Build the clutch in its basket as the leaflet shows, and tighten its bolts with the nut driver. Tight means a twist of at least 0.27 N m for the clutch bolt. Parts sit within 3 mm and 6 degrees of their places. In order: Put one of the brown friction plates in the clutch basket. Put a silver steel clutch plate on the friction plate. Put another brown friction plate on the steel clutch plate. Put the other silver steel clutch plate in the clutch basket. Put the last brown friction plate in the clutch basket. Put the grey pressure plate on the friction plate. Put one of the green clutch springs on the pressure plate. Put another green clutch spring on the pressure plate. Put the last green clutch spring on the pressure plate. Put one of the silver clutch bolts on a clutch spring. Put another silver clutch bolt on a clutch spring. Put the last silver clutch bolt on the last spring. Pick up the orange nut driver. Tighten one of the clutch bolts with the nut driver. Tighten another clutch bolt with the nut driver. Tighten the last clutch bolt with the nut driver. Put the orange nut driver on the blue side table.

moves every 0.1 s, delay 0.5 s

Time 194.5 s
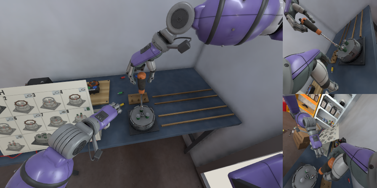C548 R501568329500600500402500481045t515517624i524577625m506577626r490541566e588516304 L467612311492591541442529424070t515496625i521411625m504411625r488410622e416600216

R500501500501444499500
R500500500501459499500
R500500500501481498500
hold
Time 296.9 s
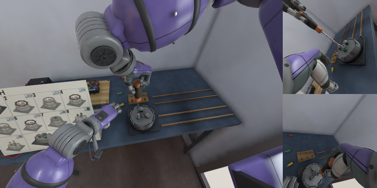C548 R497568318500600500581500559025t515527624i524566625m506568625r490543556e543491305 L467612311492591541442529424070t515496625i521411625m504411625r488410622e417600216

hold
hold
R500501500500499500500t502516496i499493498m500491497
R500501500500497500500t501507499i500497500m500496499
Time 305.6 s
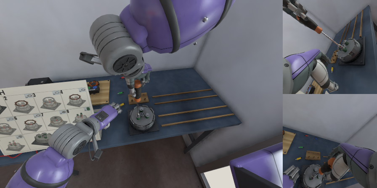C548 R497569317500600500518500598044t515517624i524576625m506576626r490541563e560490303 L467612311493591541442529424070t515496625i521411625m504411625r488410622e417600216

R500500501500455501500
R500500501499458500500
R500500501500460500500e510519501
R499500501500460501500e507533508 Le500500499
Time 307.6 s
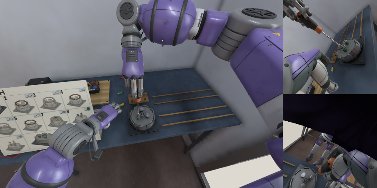C548 R497569317499600499508499400044t515517624i524576625m506576626r490540566e558523315 L467612311492591541442529424070t515496625i521411625m504411625r488410622e417600216

R500499501500504500500t501511498i500496499m500495498r500501499
R500499500500505500500t500501500i500500501m500498500r500501500
R500500500500508500500t500507499i499496500m500495499
R500500500500515500500t502522494i498487497m500486496r500500498
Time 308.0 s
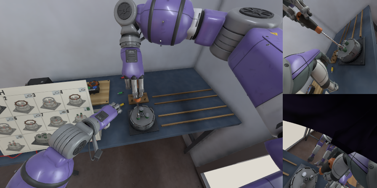C548 R497568317500600500508500400041t515519624i524574625m506574626r490540566e558523315 L467612311492591541442529424070t515496625i521411625m504411625r488410622e417600216

R501500500500532500500t504537484i498480493m499480491r500500497e528497494
R501500500500548500500t505538483
R501500500500557500500t504536485r500500497e550495485
R501500500500560500500t504533487i497483495m500482493
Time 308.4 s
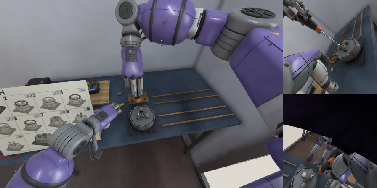C548 R497568317500600500501500400029t515525624i524569626m506568625r490541566e559523315 L467612311492591541442529424070t515496625i521411625m504411625r488410622e417600216

R500499500501559500500t504528490i497485496m500485495r500500497
R500499500500558501500t503523493i498489497m500488496r500501497e541487476
R500500500500553501500t502517495i498491498m500491497
R500500500500548501500t502512497i499493499m500493498r500501497e521477481
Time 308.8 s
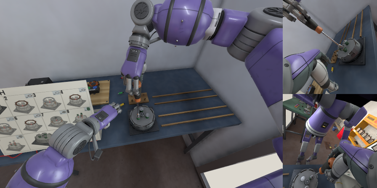C548 R497568317500600500444500417024t515528624i524567625m506566625r490541562e574522311 L467612311492591541442529424070t515496625i521411625m504411625r488410622e417600216

R500500500500545501500t501508498i499496499m500495498
R500500499500543500500t501507499m500496499r500501498
R500500499500543500500t501509498m500495498e495478495
R500500500500544500500t502515496i499494498m500493497
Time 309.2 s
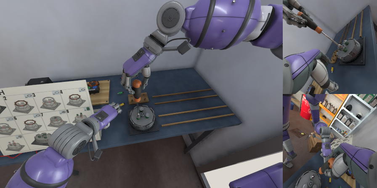C548 R497568318501600500401501483025t515526624i524567625m506566625r490542558e590517302 L467612311492591541442529424070t515496625i521411625m504411625r488410622e417600216

R500500501500546500500t502519495i499492498m500492497e480479505
R499500500500548500500t503521494i499491498m500490497
R499499500500553500500t503524492i498489497m500489496
R499499500500557500500e445477515
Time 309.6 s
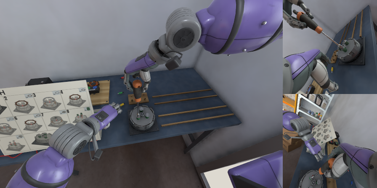C548 R497569317500600500410501543027t515525625i524567625m506566625r490543556e592508298 L467612311492591541442529424070t515496625i521411625m504411625r488410622e417600216

R499500501500559500500t503522493
R499500500500560500500e436482509
R499500500500559499500t502520494i498490497
R500499500500559499500e449495504
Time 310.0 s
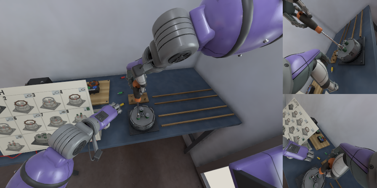C548 R497568317500600499457501590025t515526624i524567625m506566625r490543556e581500302 L467612311492591541442529424070t515496625i521411625m504411625r488410622e417600216

R500500499499559499500t502518495i498491498m499490497e453493498
R500500499500555500500m499491497e462494496
R499500499500540500500
R499501500500524500500t502517495
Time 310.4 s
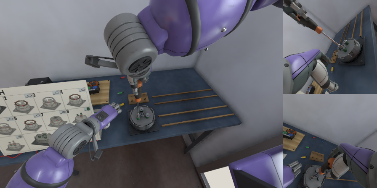C548 R497568318499600500538500593025t515526624i524567625m506566625r490543556e557494306 L467612311492591541442529424070t515496625i521411625m504411625r488410622e417600216

R500501500500511500500t502516496
Ri499491498m501492497
Rt501516496
R500501500t501516496i499492498m500492497
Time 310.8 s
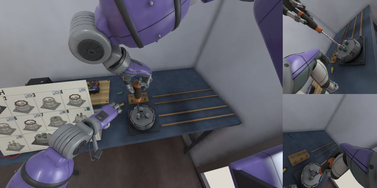C548 R497568318500600500590500543025t515526624i523568626m505566626r490543556e542492306 L467612311492591541442529424070t515496625i521411625m504411625r488410622e417600216

hold
Rt501514496i499493498m500493497
Rt500507499i500497499m500497499
R500501500499499500500t500499500i500501500m501500500
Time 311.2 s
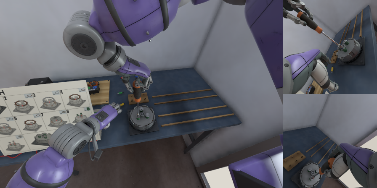C548 R497568318500600500594500534026t516526624i524567626m506566625r490543556e541493306 L467612311492591541442529424070t515496625i521411625m504411625r488410622e417600216

R500501500499496500500m500501500
R500501500500492500500t500499500i500502500m500502500
R500501500500479500500t500499500i500502500m500503500
R500500500500461500500t500497500i500503500m500504500e518493497
R501500500500449500500t500492500i500507500m500509500r500499504
R501499500501444500500t499494500m500507500r500499505e538495496
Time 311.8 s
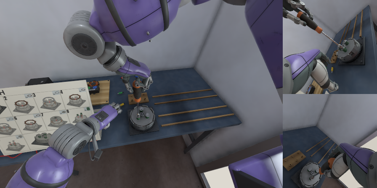C548 R497569317500600499593500536029t516524624i524568626m506567625r490543556e541493306 L467612311492591541442529424070t515496625i521411625m504411625r488410622e417600216

R500500500500444500500r500499505
R500500500500445500500r500499505e552505495
R500500500500444501500r500499505
R501500500500444501500e561517489
